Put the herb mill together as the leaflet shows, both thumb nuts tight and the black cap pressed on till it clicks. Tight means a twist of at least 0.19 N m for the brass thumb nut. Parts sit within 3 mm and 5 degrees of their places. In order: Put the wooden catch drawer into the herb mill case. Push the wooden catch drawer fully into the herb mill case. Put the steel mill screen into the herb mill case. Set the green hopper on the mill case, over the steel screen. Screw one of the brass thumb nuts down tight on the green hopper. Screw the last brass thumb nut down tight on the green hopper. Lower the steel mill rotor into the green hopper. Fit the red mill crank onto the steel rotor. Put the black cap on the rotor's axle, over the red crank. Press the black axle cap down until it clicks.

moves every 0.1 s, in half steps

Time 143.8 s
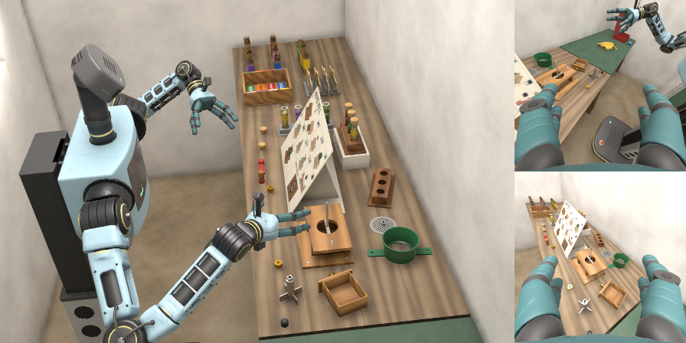C537 R496755532551536578586486451112t519434631i519566631m481566631r481434631e410767451 L446757647539541418418476449112t519566631i519434631m481434631r481566631e360769670

R499502498 L499502498
R499506498 L500506500
R499516498e500514500 L500516500e500514500
R500532500e500532500 L498532501e500532500
R498550501e500548500 L497550500e499548498
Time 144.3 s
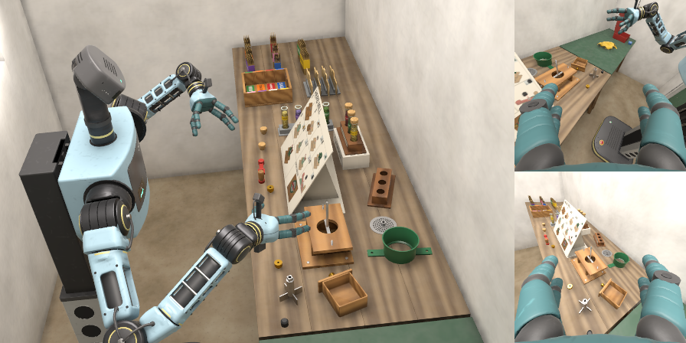C537 R496756532551537578586486451112t519434631i519566631m481566631r481434631e409769451 L446758647539541418418476449112t519566631i519434631m481434631r481566631e360771670

R498564501e496556501 L499564498e497556497
R497566500e496558501 L499566498e497558497
R499562498e497558500 L499562498e499558498
R499560498e500558500 L498560501e500558500
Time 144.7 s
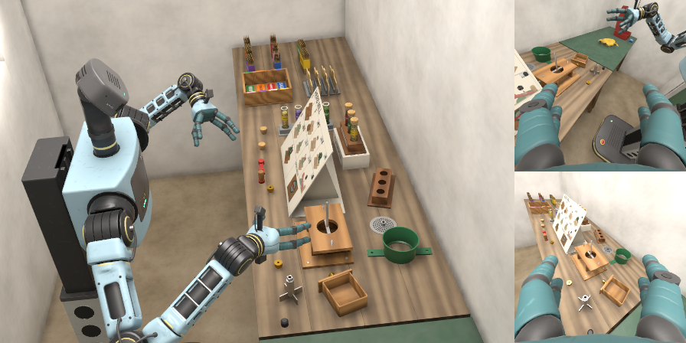C537 R496767532551537578586486451112t519434631i519566631m481566631r481434631e409778451 L446769647539541418418476449112t519566631i519434631m481434631r481566631e360780669

R500560500e500558500 L500562500e500558500
R500560500e500556500 L500560500e500556500
R500558500e500556500 L499558498e500556500
R499558498e500556500 L497556500e500556500
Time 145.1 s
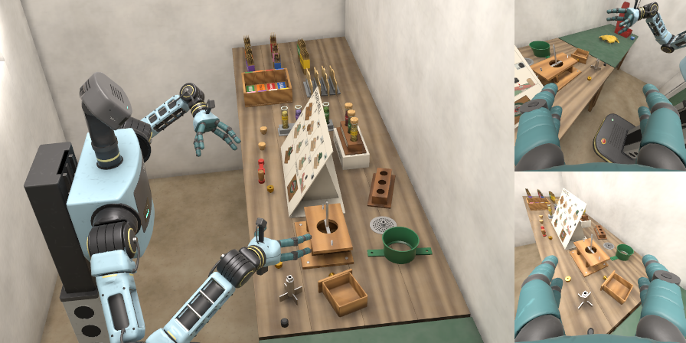C537 R496776532551537578586486451112t519434631i519566631m481566631r481434631e409788451 L446779647539541418418476449112t519566631i519434631m481434631r481566631e360790669

R499556498e500556500 L497556500e500556500
R497552500e502554499 L500552500e501554502
R498542501e506550498 L500542500e505550506
Re506534498 L500526500
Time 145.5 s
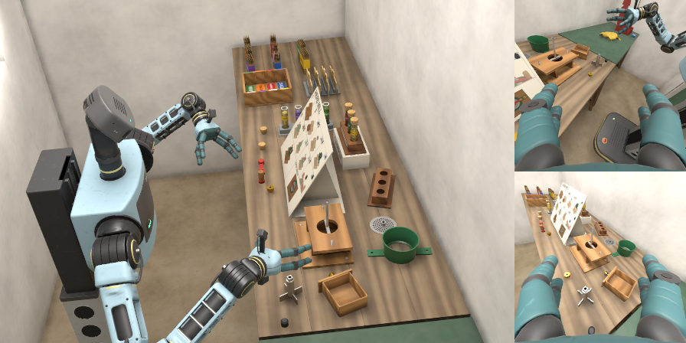C537 R496784532551537578586486451112t519434631i519566631m481566631r481434631e409797451 L446786647539541418418476449112t519566631i519434631m481434631r481566631e360799669

R500514500
hold
R499504498
hold
hold
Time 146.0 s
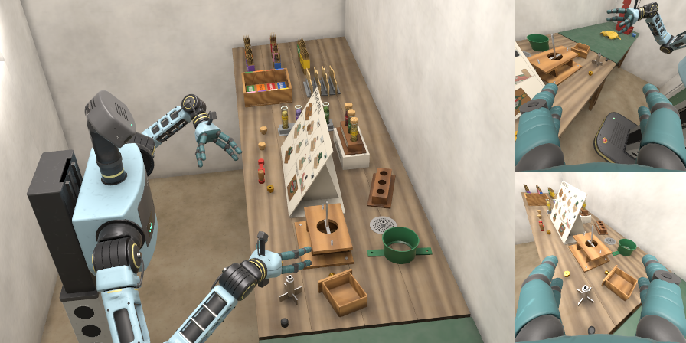C537 R496786532551537578586486451112t519434631i519566631m481566631r481434631e410799451 L446788647539541418418476449112t519566631i519434631m481434631r481566631e361801670

Rt500509500i500491500m500491500r500509500 Lt500490500i500510500m500510500r500490500
Rt500512500i500488500m500488500r500512500 Lt500488500i500512500m500512500r500488500
Rt500511500i500489500m500489500r500511500 Lt500489500i500511500m500511500r500489500
Rt500511499i500490499m500490499r500510499 Lt500489500i500511500m500511500r500489500
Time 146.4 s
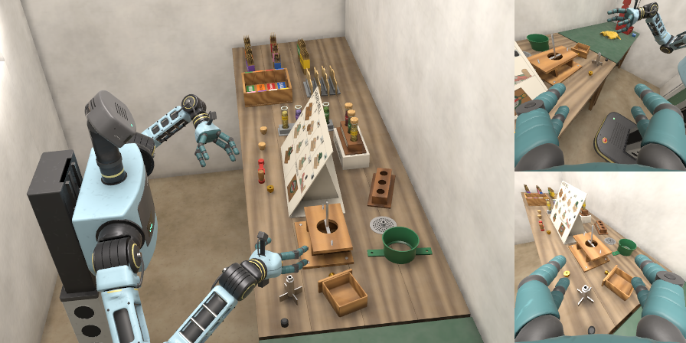C537 R496786532551537578586486451091t519447631i519554632m481554632r481446632e410799451 L446789647539541418418476449092t519554631i519446631m481446631r481554631e361801670

Rt500511500i500489500m500489500r500511500 Lt500489500i500511500m500511500r500489500
Rt500511500i500489500m500489500r500511500 Lt500489500i500511500m500511500r500489500
Rt500512500i500489500m500489500r500511500 Lt500489500i500511500m500511500r500489500
Rt500512500i500489500m500489500r500511500 Lt500489500i500511500m500511500r500489500
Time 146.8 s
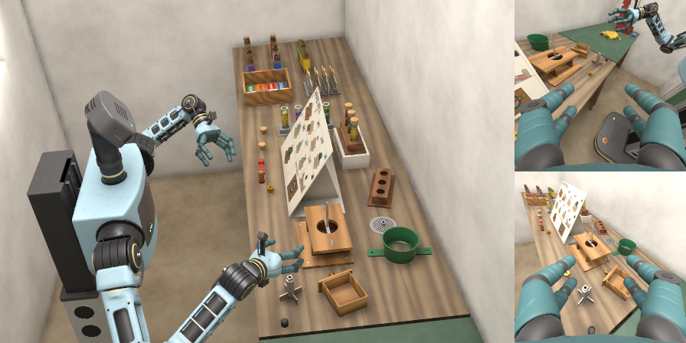C537 R496786532551537578586486451064t519461631i519542631m481542631r481458631e410799451 L446789647539541418418476449065t519539631i519458631m481458631r481542631e361801670

Rt500512500i500489500m500489500r500511500 Lt500489500i500511500m500511500r500489500
Rt500512500i500489500m500489500r500511500 Lt500489500i500511500m500511500r500489500
R497504500t500511500i500488500m500488500r500512500 L497504500t500495500i500506500m500506500r500494500
Rt500505500i500488500m500488500r500512500 Lt500496500i500505500m500505500r500495500
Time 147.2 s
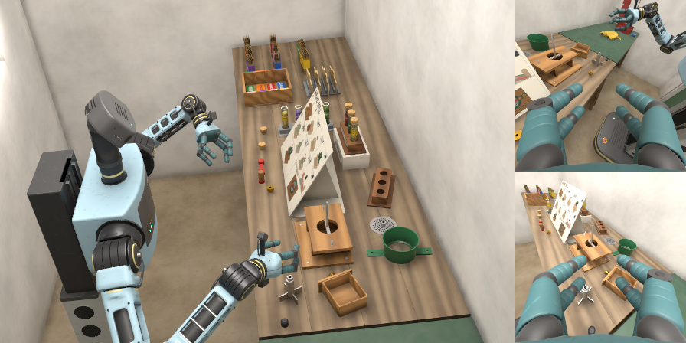C537 R496786532551537578586486451037t519475631i519529632m481529632r481471632e410799451 L446789647539541418418476449044t519529632i519469632m481469632r481531632e360801670

Rt500504500i500494500m500494500r500506500 Lt500497499i500504499m500504499r500496499
Ri500498499m500498499r500502499 Lt500492498i500510498m500510498r500490498
Rt500506499i500494498m500494498r500506498 Lt500498499i500504499m500504499r500496499
Rt500501500i500498500m500498500r500502500 Lt500502500i500501500m500501500r500499500
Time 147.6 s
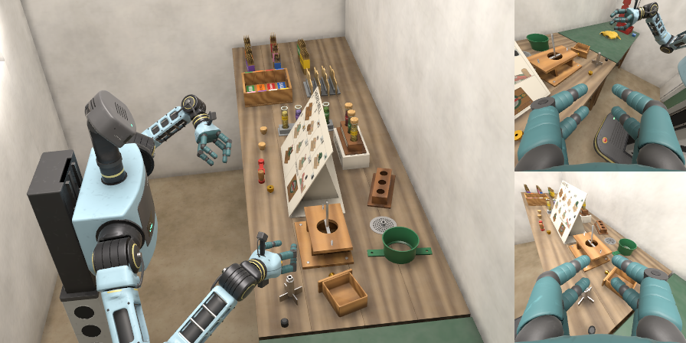C537 R496787532551537578586486451026t519480631i519522630m481522630r481478630e409799451 L446789647539541418418476449033t519524630i519475630m481475630r481525630e360801670

Lt500504501i500498501m500498501r500502501
L502504499
Rt500499500 L506508498498498504500e507504499
L519518495498496510500e517512499
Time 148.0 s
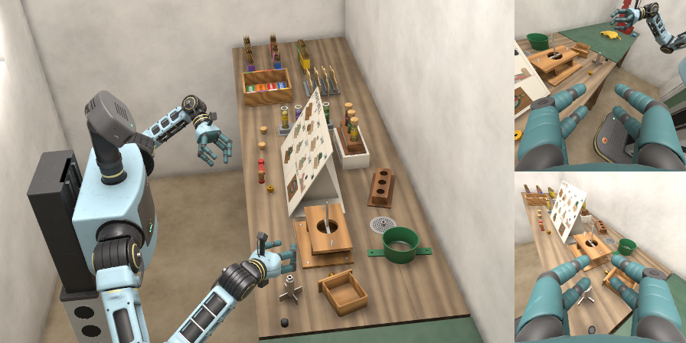C537 R495787532551537578586486451028t519478631i519523631m481523631r481477631e409799451 L447789647539541418418475448038t519527631i519473631m481473631r481527631e361801670

L535532492494492518500e534522497
L554544484495490525500e553532495
L572554474494486534500e572538492
L589562463498484541500e592540491
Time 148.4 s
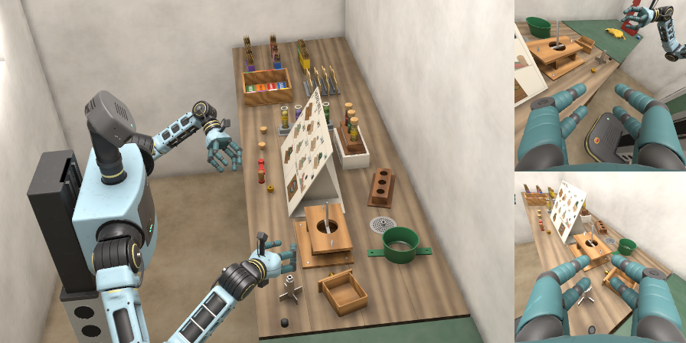C537 R495786532551537578586486451028t519478631i519523631m481523631r481477631e409799451 L454795644538543418424463446038t519527631i519473631m481473631r481527631e368806669

L606566449501482546500e610538489
L617566434508480550500e626530486
L625562422517478551500e638518484
L629554414527474551500e645502484
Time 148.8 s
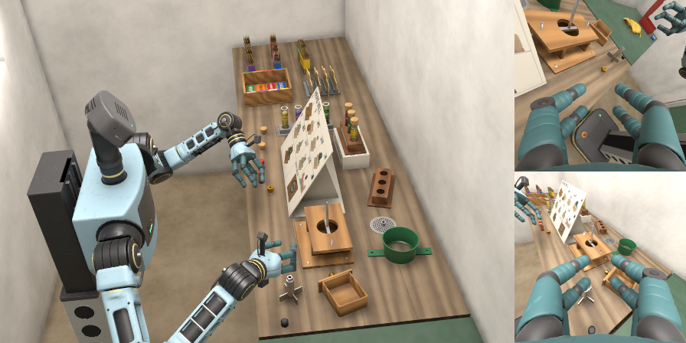C537 R496787532551537578586486451028t519478631i519523631m481523631r481477631e409799451 L475808633530557424445445437038t519527631i519473631m481473631r481527631e388811667

L629542414537470545500e649486483
L627530421546464537500e648470481
L623516432556456526500e640454480
L616502448560452515500e628440482
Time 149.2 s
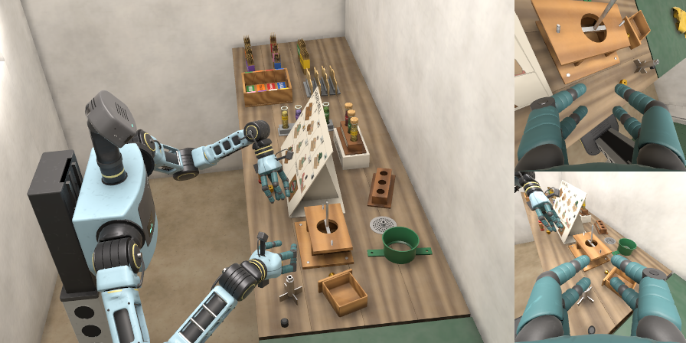C537 R496787532551537578586486451028t519478631i519523631m481523631r481477631e409799451 L493813622527577443468451419038t519527631i519473631m481473631r481527631e412807664

L608486467561448501500e614432484
L598472484558448491500e598428486
L587462498553452482500e581430488
L573458510545456479500e564434489
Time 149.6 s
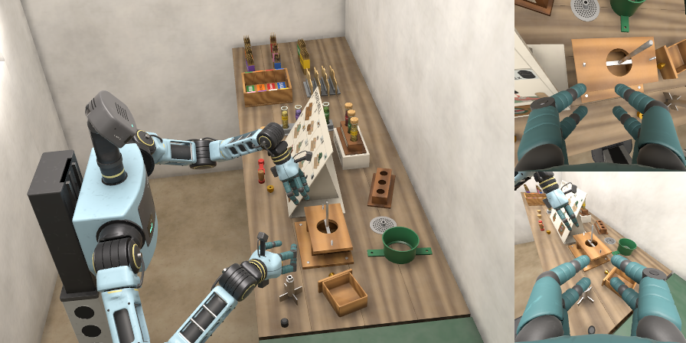C537 R496787532551537578586486451028t519478631i519523631m481523631r481477631e409799451 L512810619539590484496484401038t519527631i519473631m481473631r481527631e430796662

L558458514536464478500e548444492
L543464514527472480500e535456495
L526474510518482485500e520472496
hold
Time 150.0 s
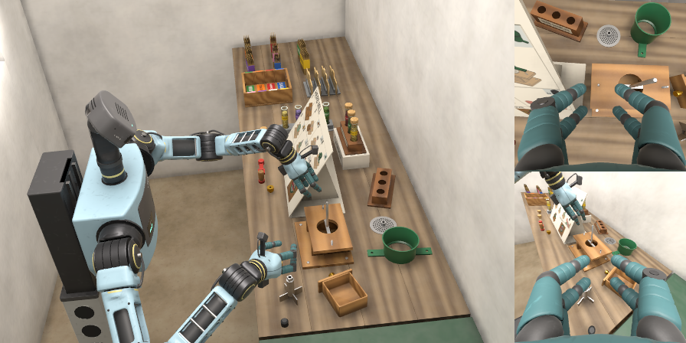C537 R496787532551537578586486451028t519478631i519523631m481523631r481477631e409799451 L519804621549587504510499401038t519527631i519473631m481473631r481527631e436788661

hold
hold
L498502501500500500500
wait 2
L497510500
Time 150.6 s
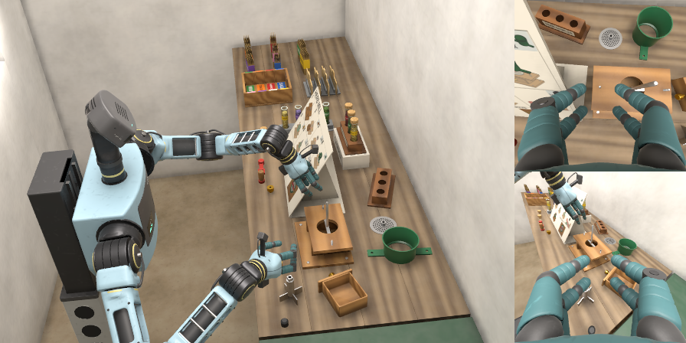C537 R496787532551537578586486451028t519478631i519523631m481523631r481477631e409799451 L520804622550587505511500401038t519527631i519473631m481473631r481527631e437787660

L497526500
L497544500
L498556501
L498558501
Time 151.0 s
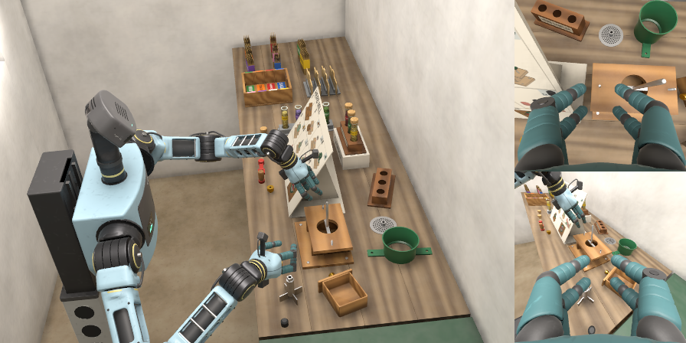C537 R496787532551537578586486451028t519478631i519523631m481523631r481477631e409799451 L520809622550587505511500401038t519527631i519473631m481473631r481527631e435789661

L497550500
L496536501
hold
hold
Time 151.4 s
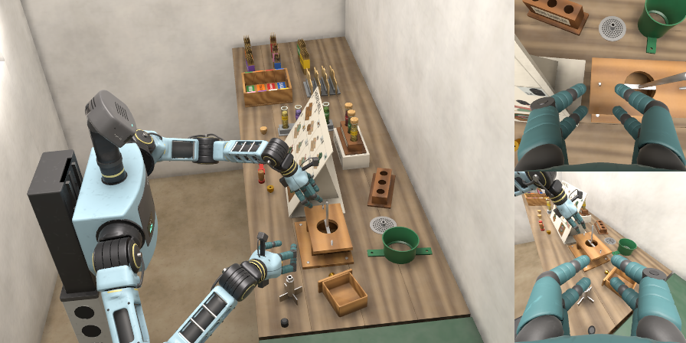C537 R496787532551537578586486451028t519478631i519523631m481523631r481477631e409799451 L520816622550587505511500401038t519527631i519473631m481473631r481527631e433792661

hold
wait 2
L498500501
L498500507
L498500510
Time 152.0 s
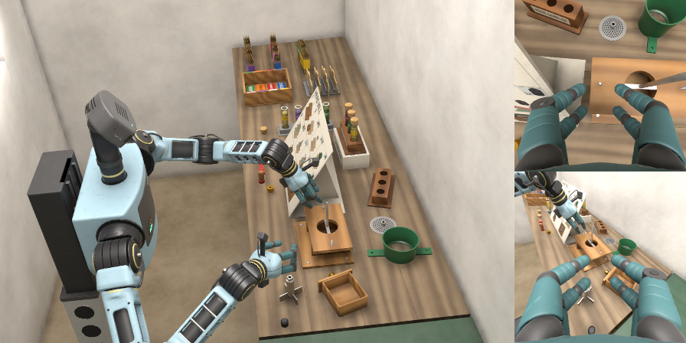C537 R496787532551537578586486451028t519478631i519523631m481523631r481477631e409799451 L520816622550587505511500401038t519527631i519473631m481473631r481527631e433792661

L496500514
L496500514
L496500514
L497502515
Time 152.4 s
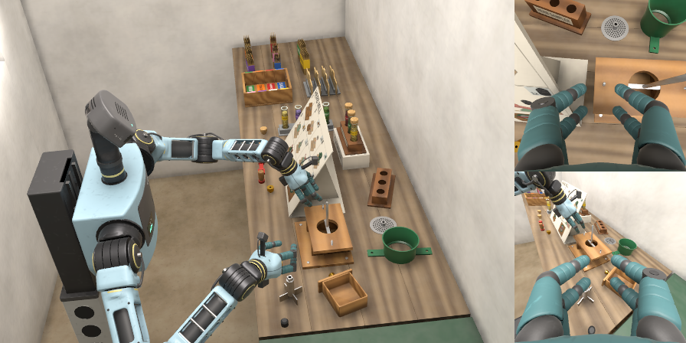C537 R496787532551537578586486451028t519478631i519523631m481523631r481477631e409799451 L519816624550587505511500401038t519527631i519474631m481473631r481527631e432791663

L497502515i500499500
L497502515
L497500515i500497500
L497500515
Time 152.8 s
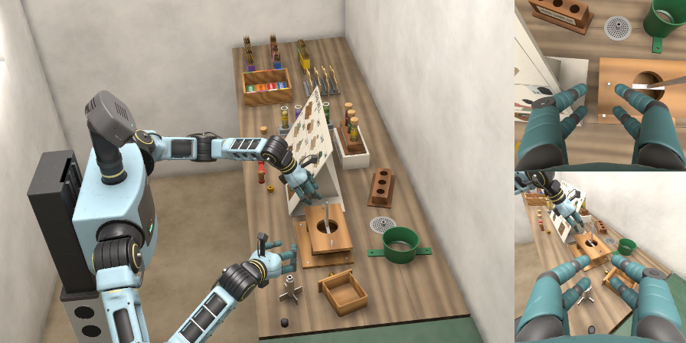C537 R496787531551537578586486451028t519478631i519523631m481523631r481477631e409799451 L519816626550587506511500401036t519527631i519475631m481473631r481527631e431791664

L497500515
L497502515i500496500
L497502515
L497502515
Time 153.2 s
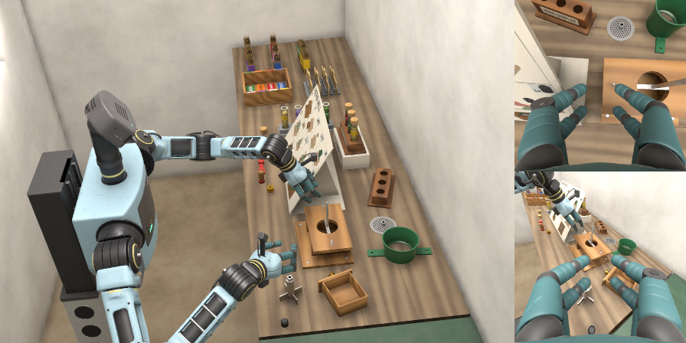C537 R496787531551537578586486451028t519478631i519523631m481523631r481477631e409799451 L519816628550587505511500401037t519527631i519474631m481473631r481527631e430791665

L496502514i500496501
L496500514
L496500514i500496501
L497500515
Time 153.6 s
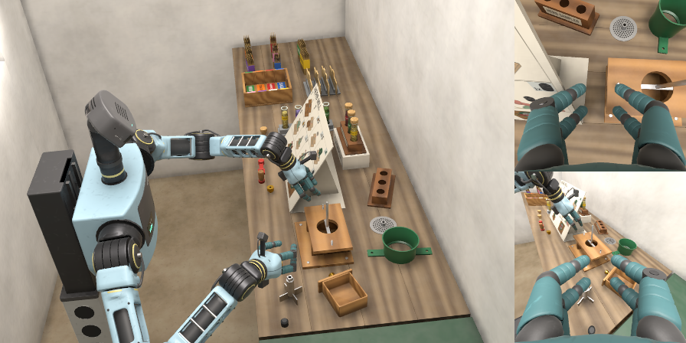C537 R496787531551537578586486451028t519478631i519523631m481523631r481477631e409799451 L519816630550587506511500401038t519527631i519473631m481473631r481527631e429790666

L497502515
L497502515
L497502515
L497502513
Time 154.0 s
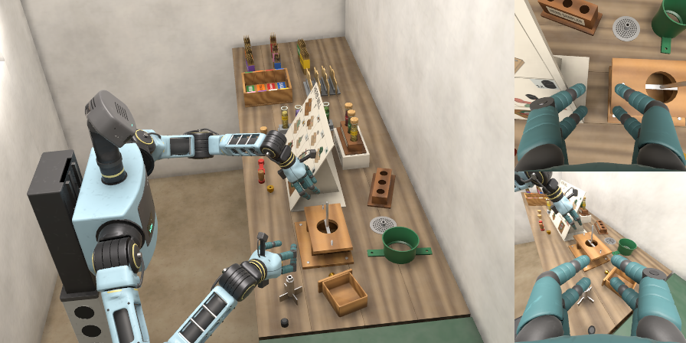C537 R496787532551537578586486451028t519478631i519523631m481523631r481477631e409799451 L519816633550587505511500401039t519527631i519472631m481473631r481527631e428790668

hold
hold
Li500498500
hold
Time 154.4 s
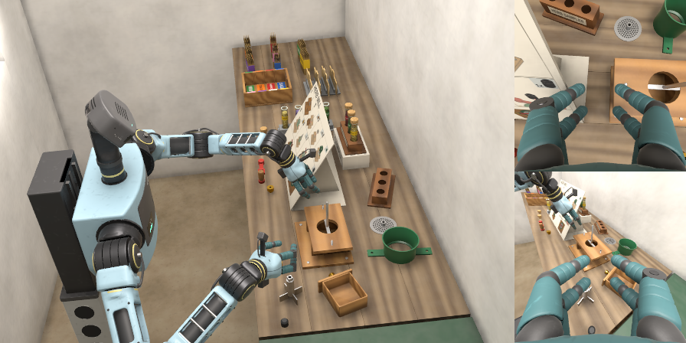C537 R496787532551537578586486451028t519478631i519523631m481523631r481477631e409799451 L519816634550587505511500401040t519527631i519471631m481473631r481527631e428790668

hold
R507508505495504504500 L493490485
R516516513492510509500 L485474473i500501500
R528528521488518517500 L473450468i500502500
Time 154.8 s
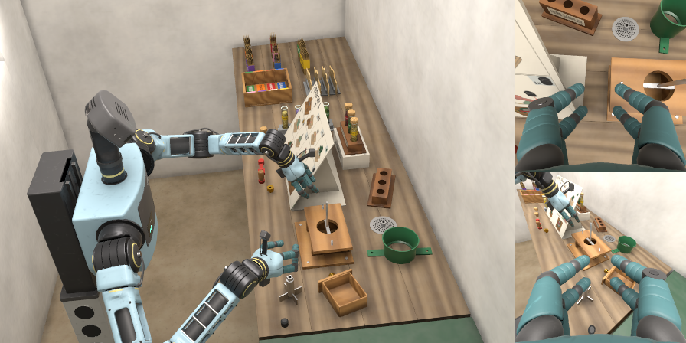C537 R497788533552540575585487449028t519478631i519523631m481523631r481477631e411798451 L517813632550587505511500401040t519527631i519471631m481473631r481527631e428790668

R539538528485524526500 L464428473e512488498
R545542533482528528500 L463406481
R548544536482530531500 L470390489
R548544536479530531500 L481376493e534446497
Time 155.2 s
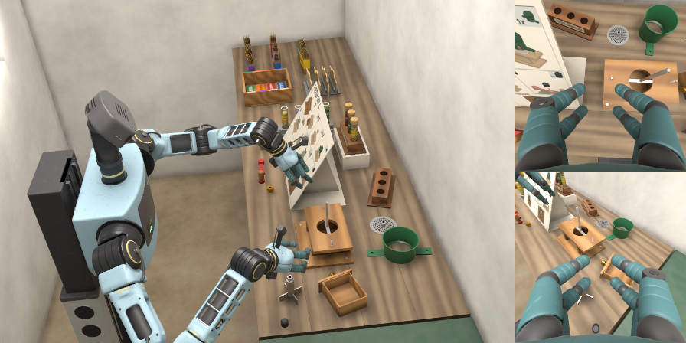C537 R505795538555556563578495437028t519478631i519523631m481523631r481478631e422798456 L512798629550586505511500401039t519527631i519472631m481473631r481527631e431787668

R548546536480530532500 L489368496e538420502
R548546536479530531500 L495362497e535398507
R551546536479530531500 L497362500e531384506
R549544537479530531500 L498360501e521376506
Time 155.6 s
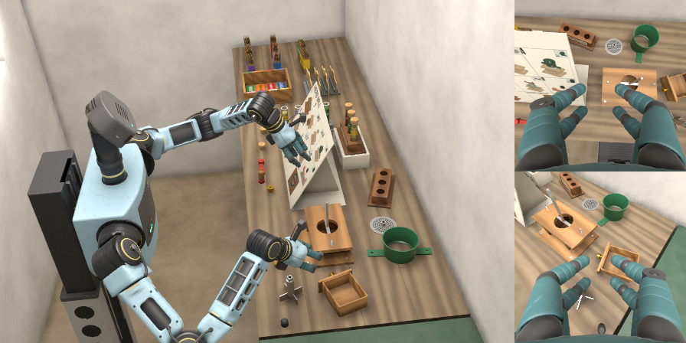C537 R514803543552572546567500425028t519478631i519523631m481523631r481478631e436799467 L512776628550587506511500401039t519527631i519472631m481473631r481527631e437772668

R549546537480530532500e553494557 L497362503e514378498
R549546537480530532500e566482588 L496370501e508386494
R551544536479530531500 L496382501e502400490
R552548537479530531500 L497406500e498414488
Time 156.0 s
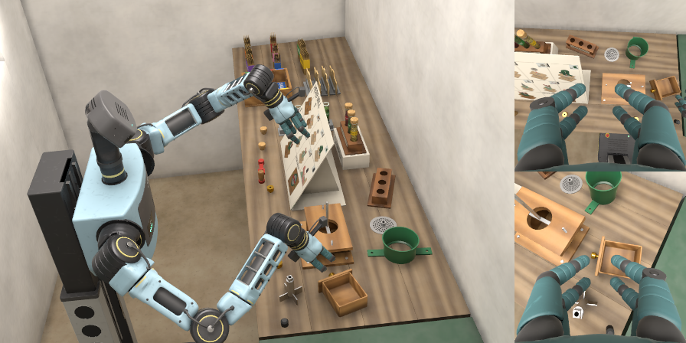C537 R521810548545583532555502416028t519478631i519523631m481523631r481478631e447796481 L512757628549587506511500401039t519527631i519472631m481473631r481527631e439753668

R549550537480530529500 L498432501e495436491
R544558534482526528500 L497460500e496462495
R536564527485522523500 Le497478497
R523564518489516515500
